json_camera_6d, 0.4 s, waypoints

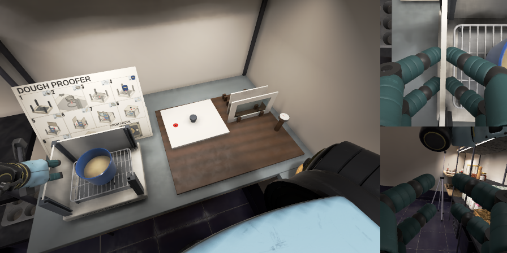R -196 369 335, -92 2 -38, -23 -84 50, 16, tips 18 -16 131, 19 16 131, -19 16 131, -19 -16 131. L -424 139 542, -18 18 97, 95 -22 21, 0, tips 19 8 131, 19 -8 131, -19 -8 131, -19 8 131. Base. Head -32 52. Camera 660, 0 -62 -78
{"right": {"position": [-0.196, 0.369, 0.335], "rotation": [0.310, -0.548, -0.777, -0.227, -0.836, 0.499], "gripper": 0.016, "thumb": [0.018, -0.016, 0.131], "index": [0.019, 0.016, 0.131], "middle": [-0.019, 0.016, 0.131], "ring": [-0.019, -0.016, 0.131]}, "left": {"position": [-0.424, 0.139, 0.542], "rotation": [-0.248, -0.960, 0.134, 0.953, -0.216, 0.213], "gripper": 0.000, "thumb": [0.019, 0.008, 0.131], "index": [0.019, -0.008, 0.131], "middle": [-0.019, -0.008, 0.131], "ring": [-0.019, 0.008, 0.131]}, "base": [0.000, 0.000, 0.000], "head": [-0.551, 0.901]}

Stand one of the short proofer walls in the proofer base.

{"right": {"position": [-0.197, 0.369, 0.335], "rotation": [0.312, -0.547, -0.777, -0.227, -0.837, 0.499], "gripper": 0.016, "thumb": [0.018, -0.016, 0.130], "index": [0.019, 0.016, 0.130], "middle": [-0.019, 0.016, 0.130], "ring": [-0.019, -0.017, 0.130]}, "left": {"position": [-0.424, 0.139, 0.543], "rotation": [-0.249, -0.959, 0.135, 0.952, -0.217, 0.214], "gripper": 0.016, "thumb": [0.019, 0.016, 0.131], "index": [0.019, -0.016, 0.131], "middle": [-0.019, -0.017, 0.131], "ring": [-0.019, 0.017, 0.131]}, "base": [0.000, 0.000, 0.000], "head": [-0.549, 0.901]}
